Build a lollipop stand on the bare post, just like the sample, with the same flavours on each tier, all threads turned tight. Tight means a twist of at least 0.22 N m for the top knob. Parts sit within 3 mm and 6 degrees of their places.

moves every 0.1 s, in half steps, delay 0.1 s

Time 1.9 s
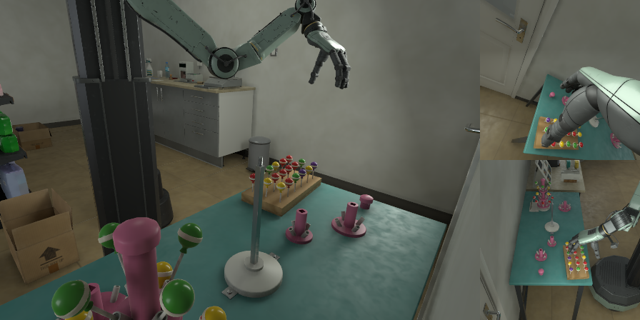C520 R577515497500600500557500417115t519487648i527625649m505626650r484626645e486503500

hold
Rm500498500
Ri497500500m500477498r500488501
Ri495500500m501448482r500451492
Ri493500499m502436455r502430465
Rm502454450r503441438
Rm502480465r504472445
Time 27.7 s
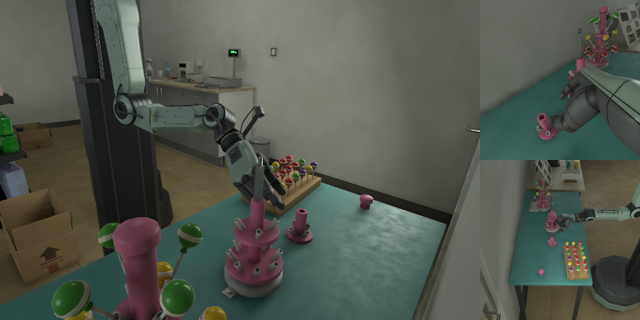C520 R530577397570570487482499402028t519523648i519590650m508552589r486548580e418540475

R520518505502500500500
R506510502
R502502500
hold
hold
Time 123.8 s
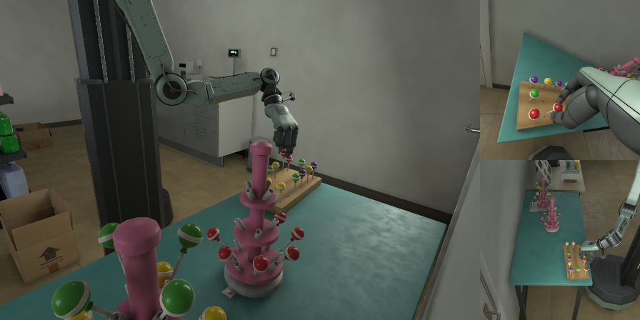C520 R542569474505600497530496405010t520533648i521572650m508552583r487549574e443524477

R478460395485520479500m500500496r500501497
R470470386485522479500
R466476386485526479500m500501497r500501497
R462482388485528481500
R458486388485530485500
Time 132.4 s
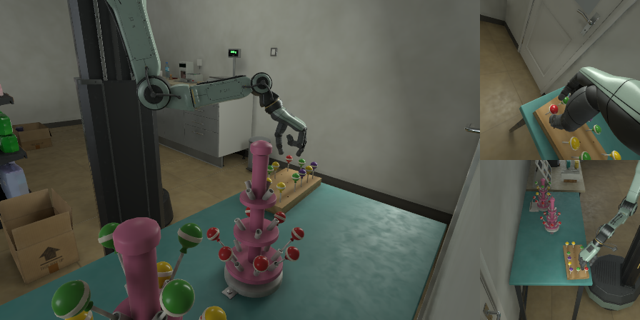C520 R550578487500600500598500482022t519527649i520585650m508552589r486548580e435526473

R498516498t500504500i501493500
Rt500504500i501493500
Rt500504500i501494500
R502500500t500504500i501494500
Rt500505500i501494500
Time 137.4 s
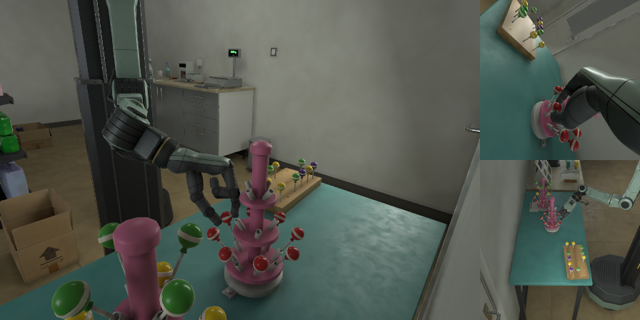C520 R496576377539586467589474538010t520534648i522573650m508554576r486552567e420527460

R500500500498498502500t501509498i500492498
R500500500498494502500t500504499i500497499
Rt500499500i501500500
R500502500500498502500i501500500
Rt500499500i500501500
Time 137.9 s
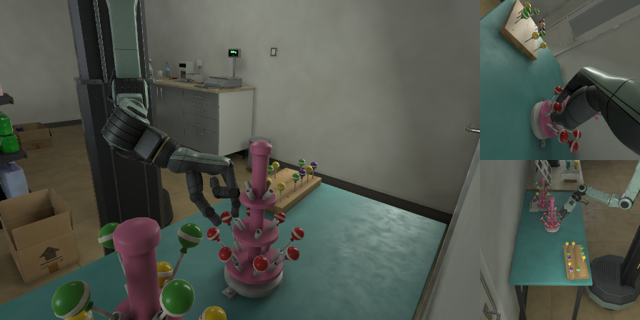C520 R496576377539586468588476541012t520532648i522575650m508554576r486552567e420527459

Rt500499500
Rt500498500i499502500
R498496500t500494500i499507500m500500502r500499502
R490478507t500491500i499511500r500497507
R485458521i499510499m500499508r500497508
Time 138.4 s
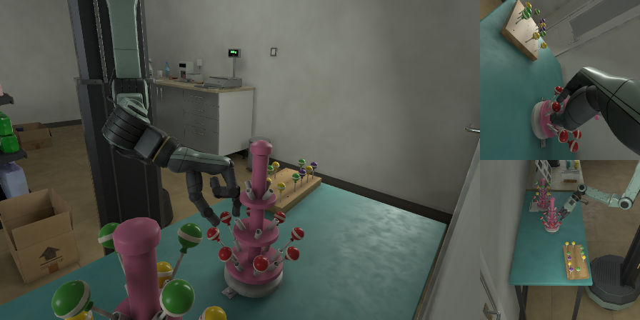C520 R495574377539586468588476541022t520527648i521582650m508554578r486551570e420527460

R499448546502504506500t500497500i499506500m500500507r500498508
R522450569503508510500m499500507r500499506
R546464583505508512500t500501500m499500506
R560480583505508512500m500500503
R562494579505508510500m500500502
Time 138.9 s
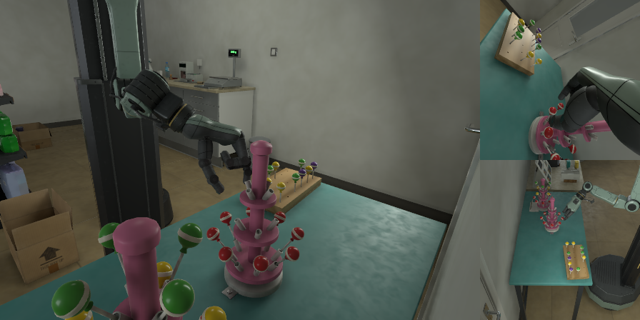C520 R503563396528591468592484534027t520524648i520588650m508553588r487548579e416528471

R562500577505508510500m500500502
R564504576505506510500
R566508574505506510500
R568514574505508510500
R570522574505508510500
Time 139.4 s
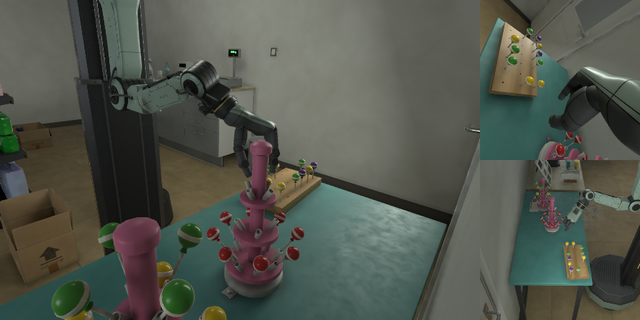C520 R520565417514594470596494526027t520524648i520588650m508552589r487548579e415528471

R568528568506506508500
R555532553504504506500
R540532536504504506500
R523526519
R510518507502502502500
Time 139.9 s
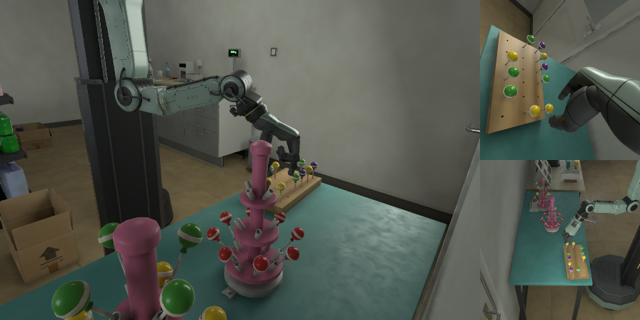C520 R533573430506596473598500521027t520524648i520588650m508552589r487548579e422528467

R502510500
hold
hold
R500518496i500498499
R502532492500498498500t499504500i500495499
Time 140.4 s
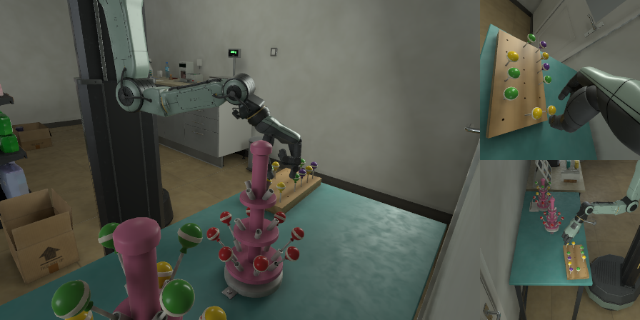C520 R533576430505596473598501520027t520524648i520588650m508552589r487548579e423527467

R503534490i500495500
R502528492t500504500
R500516496t500503500i500496500
R500504498t500503500i500495500
Rt500503500i500495500
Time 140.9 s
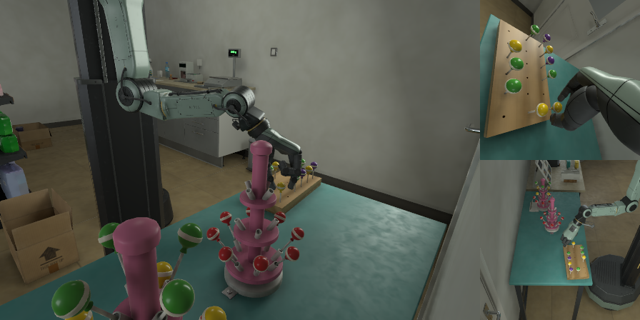C520 R534582428506596473598500521018t519529648i520581650m508552589r487548579e423527467

R500500500t500504500i500495500
R500500500502500500500i501495500
Rt500504500i501495500
Rt500504500i501495500
R500496500t500499500i500499500
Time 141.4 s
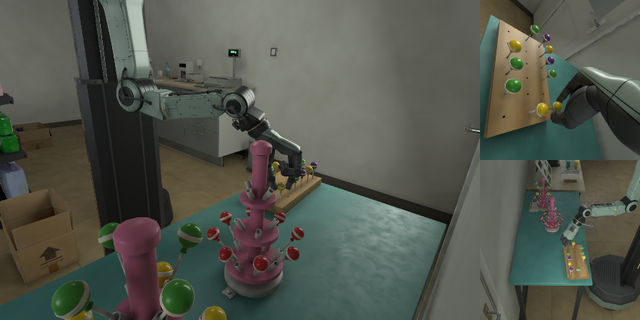C520 R534582428506596474598500521011t519533649i521575651m508553590r487548579e423527467

R500472500t500503499i500496498m500500499
R502446494502502500500t501508498i501492497m500499496r500500497
R512432469512504505500t501511497i501491497r500500496
R521432439521506511500t501510498m500500496
R529446411527510514500m500500496r500500497
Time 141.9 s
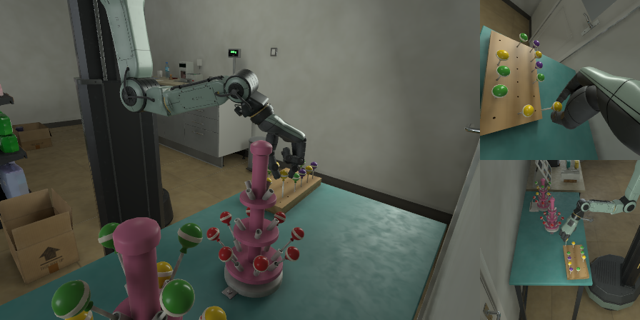C520 R536568422502598482598501519009t520534648i521574649m508552586r487548576e432526461

R530462391529510514500m500500496r500500497
R524470383527510512500m500500496r500500497
R517472381526510509500m500500496r500501497
R507474380522510509500m500500496r500501497
R499474378520510507500
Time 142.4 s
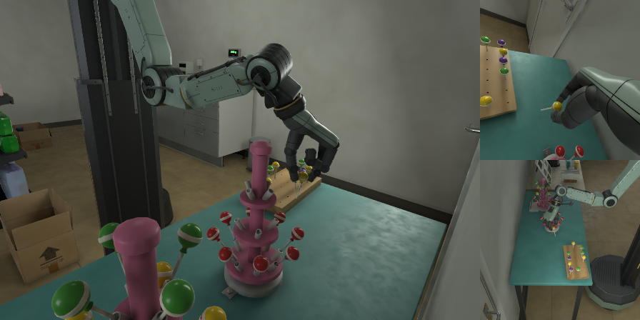C520 R541560391491599508599508510010t520534648i521574649m508552579r487549571e454515435

R490476381518510505500m500501497r500501497
R480478383514510503500
R468478384512510503500
R456474387510508501500m500501499r500502499
R442474395506508498500
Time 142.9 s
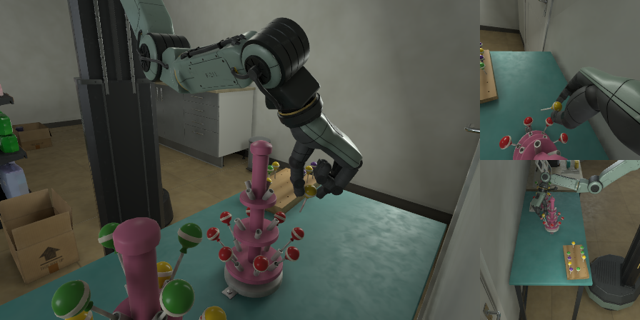C520 R534553359489596524599510503010t520534648i521574649m508554576r486551568e460496409

R429476404504508496500
R426478422502506496500
R431482442502504496500
R446492467500502498500
R467500486
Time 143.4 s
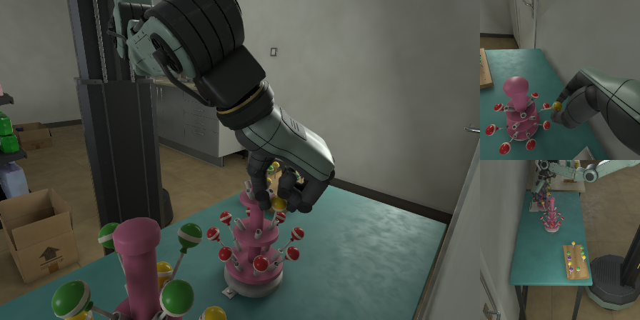C520 R516548340494596528600507498010t520534648i521574649m508554576r486552567e451489397

R482506497500502500500
hold
R498500500
hold
hold
hold
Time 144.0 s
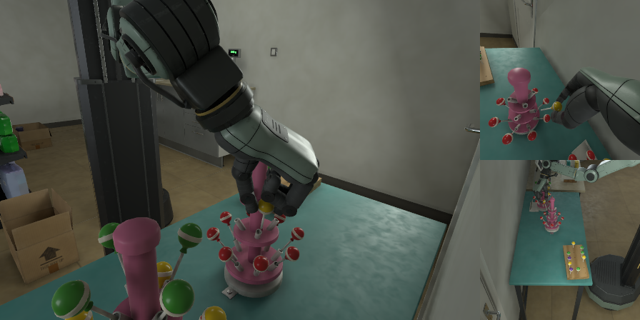C520 R513549339494596528600507498010t520534648i521574649m508554576r486552567e450490397

R499516510504498502500
R499530520508498502500
R499534522506498502500
R499530518
R499526516
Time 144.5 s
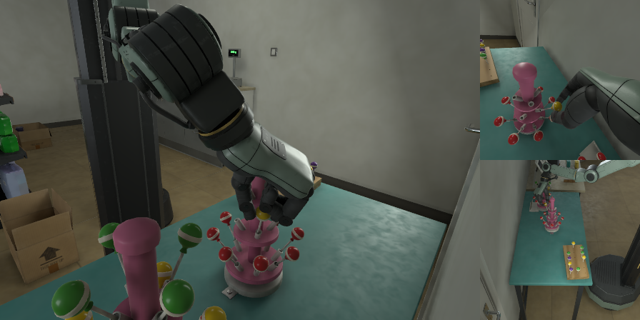C520 R513556344492595532600508499010t520534648i521574649m508554576r486552567e450491398

R499522516
R499512510
hold
R500502500
hold
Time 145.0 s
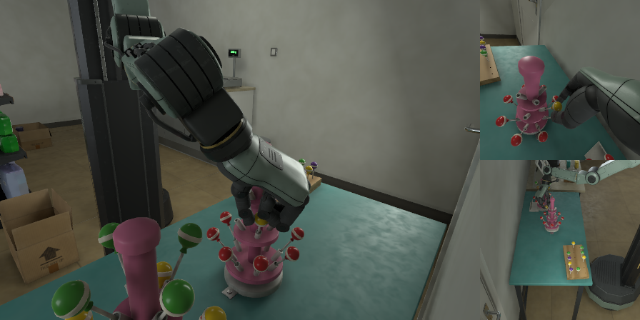C520 R513559346492595531600508499010t520534648i521574649m508554576r486552567e450493400

R500500502500502500500t501507499i501494499
R500500502500504502500t500502500i500498500
R500502502500506502500t500499500i500500499
Ri500500499
Rt500499500i500501500
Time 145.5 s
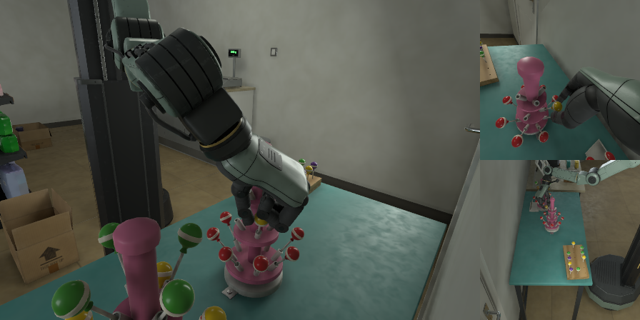C520 R513559346492595532599509496012t519533649i521575649m508554576r486552567e449495401

Rt500499500
Rt500497500i499503500
Rt500494500i499508500m500499503r500498503
R500494498t500492500i499511500m500499504r500497507
R505472490t500495500m500499509r500497508
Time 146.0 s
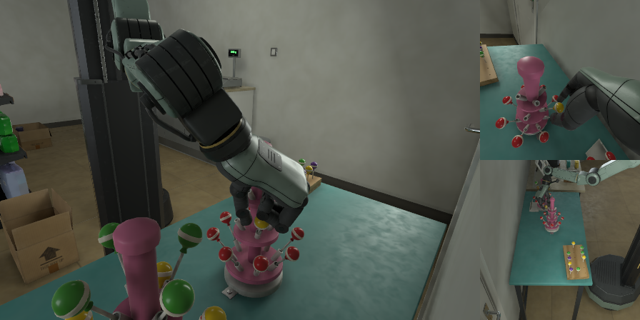C520 R513558346493595532599509496022t519527649i520583650m508553578r487550571e449494401

R515450487500496502500i499505500r500499507
R550450503498488506500m500500507r500500505
R584466531497480510500i500501500m500499504
R590490567495478510500m500500504r500500502
R577510592496482506500
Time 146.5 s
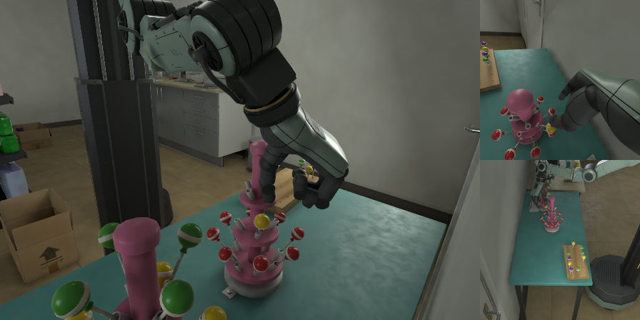C520 R528549351483595528599515509026t519525649i520588650m508552588r487549579e461486400

R550524605496486504500
R530524604494490502500
R514526603494492500500
R506526603494494498500
R500528604494498496500
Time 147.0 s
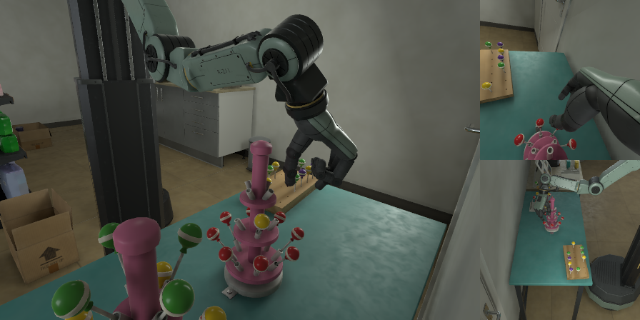C520 R536555380480596520597517517026t519525649i520588650m508553589r487549579e461504421

R494530606492502496500
R488530606492502494500
R482528605492506492500
R476530605490508491500
R474532601491510489500
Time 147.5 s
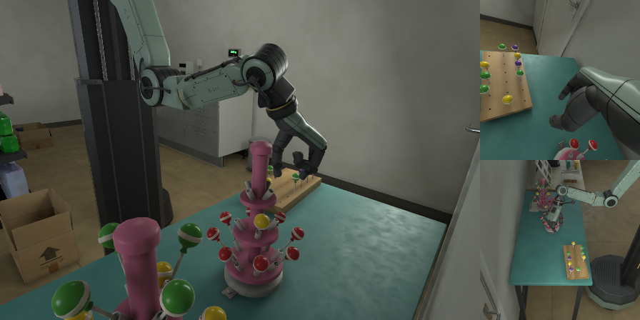C520 R533563409487599511599512511026t519525649i520588650m508553589r487549579e445521447

R473532597491514489500
R471530591489514489500
R472530579489514489500
R477528563493514490500
R486522539494510492500
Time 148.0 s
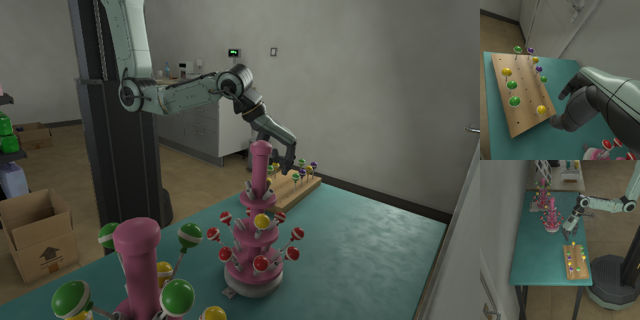C520 R526572432498600502600502497026t519525649i520588650m508553589r487549579e422528467

R493516518
R498510506500502498500
hold
R500500500500500500500
hold
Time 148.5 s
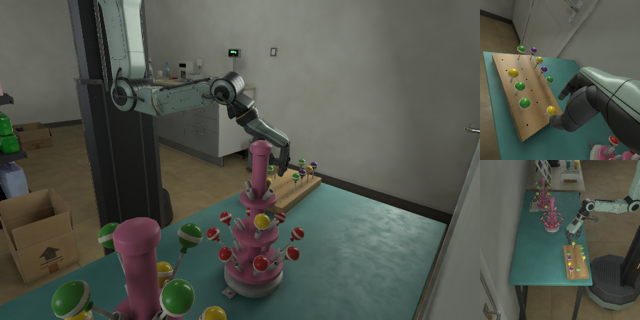C520 R525574434500600500600500494026t519525649i520588650m508553589r487549579e418528469

hold
R500500500
R500506500t501503500i500498500
R498520502t500505500i500496500
R498532502t500505500
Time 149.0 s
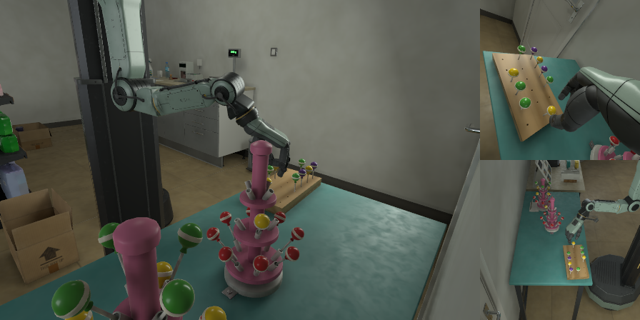C520 R525576434500600500600500495023t520527649i520587650m508553589r487549579e418528469

R500534502t500504500i500496500
R500526502t500504500i500496500
R500514500t500504500i500496500
R500504500500500500500t500504500i500496500
Rt500504500i501496500
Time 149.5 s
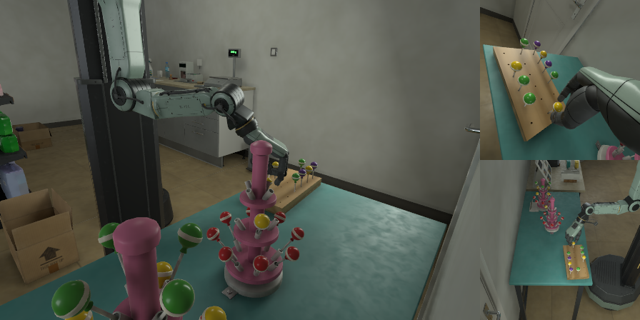C520 R525582435500600500600500495014t520533649i520581650m508553589r487549579e418528469

Rt500504500i501496500
Rt500504500i501496500
Rt500499500i500496500
Rt500503499i500498499
R498490500t500507498i500494498m500500497r500500498
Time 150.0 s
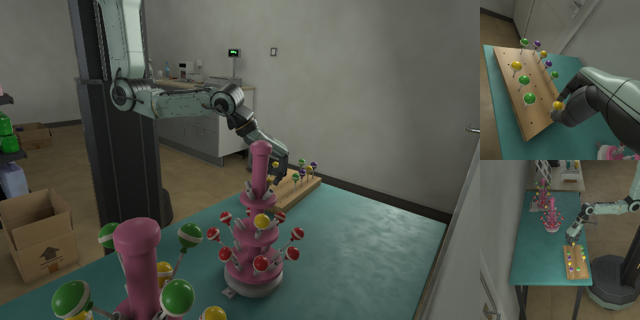C520 R525582435500600500600500495011t520535649i521577650m508553589r487549579e417528469

R498466500t501512497i501492498m500500496r500500496
R502442494500502504500t501510497i501492498
R507426480497506510500i501491498m500500496r500500497
R514420459493512514500t501509498m500500496r500500497
R522426431493518520500m500500496r500500497
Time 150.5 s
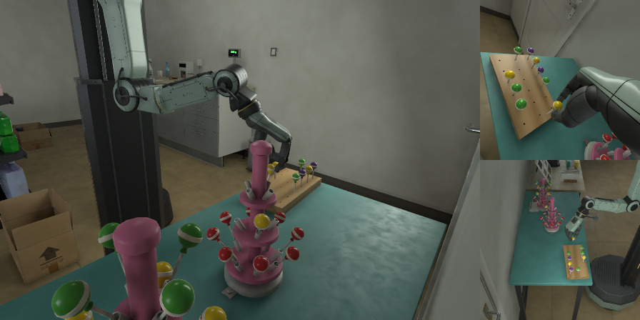C520 R526566430494600498599505489008t520537648i521577650m508553583r487549574e424527466

R527436411493520522500m500500496r500501497
R530444399491520524500m500500496r500501497
R528452395491520524500
R528458393491520522500m500500497r500501497
R526464391489520521500
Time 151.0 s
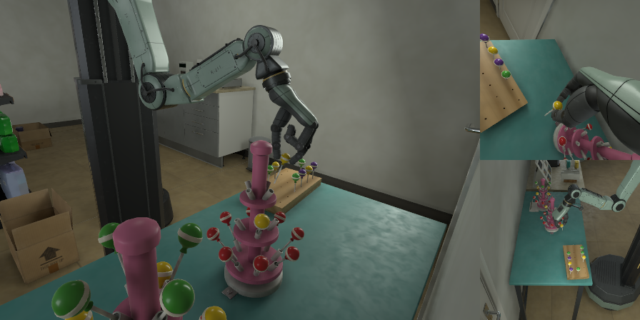C520 R532551403473596494592524470008t520537648i521577650m509553578r487550570e450521451

R526470387489520521500m500501498r500501498
R524476387489518521500
R520482389489518521500
R514492399491516520500
R505504416491514516500
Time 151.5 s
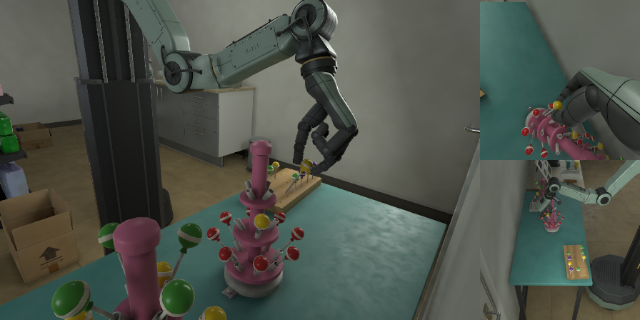C520 R537545372452588493578539452009t520537648i521577650m509554576r487551568e470505433

R499512440491510510500
R494516468494506506500
R493514488
R496508496498500500500
R498502498498500500500
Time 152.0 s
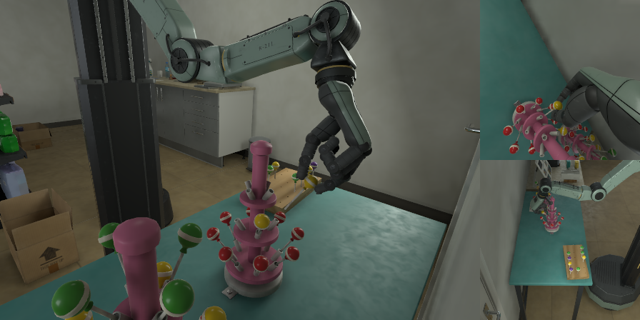C520 R536548364447585493573541446009t520537648i521577650m509554576r487551568e473501429

hold
hold
R486512499500500492500
R472524498503502484500
R468530498503502488500
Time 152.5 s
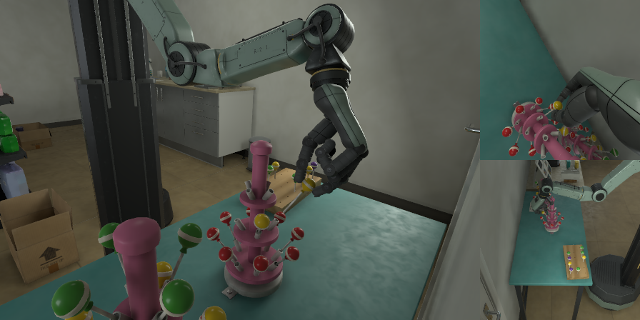C520 R533551364452588494575537446009t520537648i521577650m509554576r487551568e468505431

R474528499
R482528499
R488524499
R492514500
R496504500
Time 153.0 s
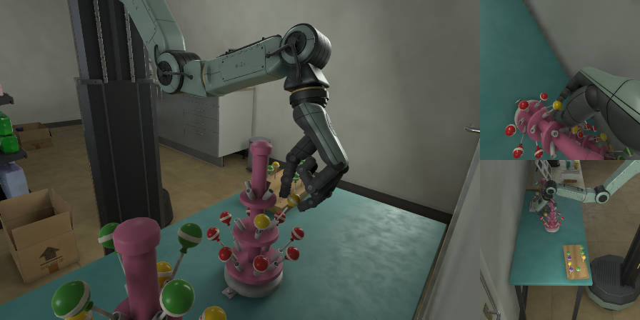C520 R528558363454588494576536445009t520537648i521577650m509554576r487551568e463509432

R498500500
hold
Rt500507498i501493498
R500502500498504500500t500502499i500498499
R498502500496506500500t500499500i500501500
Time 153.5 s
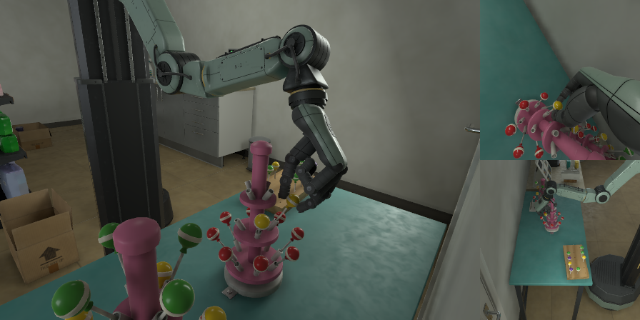C520 R528558363454588494575536444009t519537648i521577650m509554576r487551568e463509432

hold
Rt500499500i500501500
Rt500499500i500501500
Rt500497500i499503500
Rt500493500i499506500m500499504r500499503
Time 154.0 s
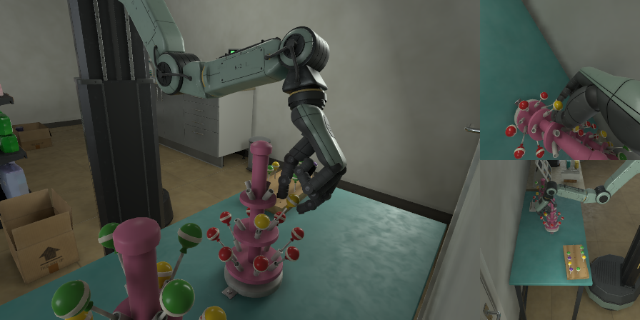C520 R528558363454588494574535443013t519535648i520580650m509554576r487551568e463509433

R502494500t500490500i499509500m500500507r500499506
R512476503i499506500m500500507r500497508
R524456509500502498500i500503500m499500507r500499507
R530450542500502494500m499499506r500499505
R528456578501502490500r500500503
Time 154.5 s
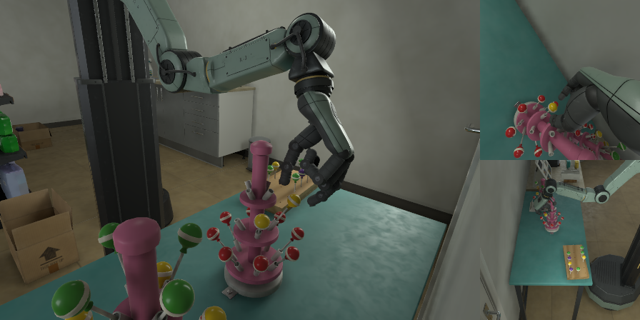C520 R533550367456590494575533442026t519525648i520588650m508553586r487549578e466508434

R519474601501502486500r500500502
R510492615503504486500m500500502
R504506618503504486500
R502514616503504486500
R500520616503504488500
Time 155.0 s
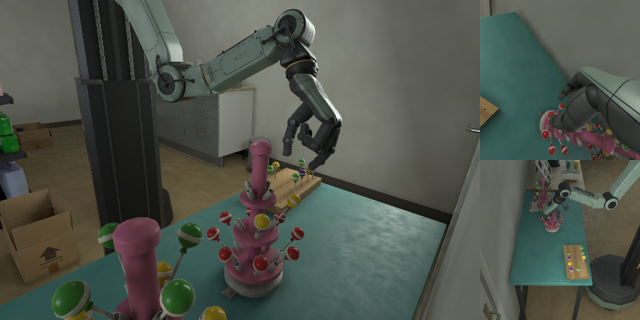C520 R536548398469595495577522440026t519525648i520588650m508552589r487549579e457518450

R500522616503504488500
R498524616503502486500
R496526614503502486500
R494530612505504486500
R494532612505504486500
